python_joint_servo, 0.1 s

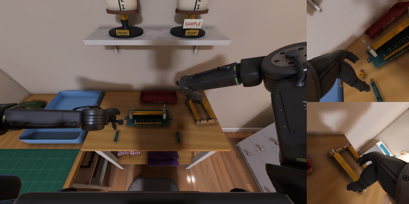R joints 109 26 -137 95 78 -78 139, 547 -239 102, -1 -1 -100, 33 -94 0, 64, tips 13 2 105, 20 79 106, 5 78 105, -9 34 52, -18 33 48. L joints 95 62 -116 141 35 -76 97, 410 195 118, 0 0 -100, -100 -9 0, 74, tips 12 4 105, 20 -83 105, 5 -82 105, -8 -34 55, -18 -33 50. Torso joints 719. Base. Head 0 49. Camera 131 1 586, 66 0 -75, 0 -100 0
right.servo_j([1.909, 0.454, -2.399, 1.657, 1.366, -1.355, 2.427])
right.gripper.move(0.064)
right.move_thumb(0.013, 0.002, 0.105)
right.move_index(0.020, 0.079, 0.106)
right.move_middle(0.005, 0.078, 0.105)
right.move_ring(-0.009, 0.034, 0.052)
right.move_little(-0.018, 0.033, 0.048)
left.servo_j([1.652, 1.080, -2.027, 2.465, 0.614, -1.324, 1.687])
left.gripper.move(0.074)
left.move_thumb(0.012, 0.004, 0.105)
left.move_index(0.020, -0.083, 0.105)
left.move_middle(0.005, -0.082, 0.105)
left.move_ring(-0.008, -0.034, 0.055)
left.move_little(-0.018, -0.033, 0.050)
torso.move(0.719)
base.move(0.000, 0.000, 0.000)
head.move(0.002, 0.852)

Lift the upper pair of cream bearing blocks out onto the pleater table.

right.servo_j([1.964, 0.442, -2.398, 1.773, 1.300, -1.313, 2.371])
right.gripper.move(0.074)
right.move_thumb(0.012, -0.004, 0.105)
right.move_index(0.020, 0.082, 0.106)
right.move_middle(0.005, 0.083, 0.106)
right.move_ring(-0.009, 0.034, 0.054)
right.move_little(-0.017, 0.032, 0.049)
left.servo_j([1.701, 1.007, -1.997, 2.400, 0.707, -1.320, 1.677])
left.move_middle(0.005, -0.083, 0.105)
left.move_little(-0.017, -0.033, 0.050)
head.move(0.004, 0.851)
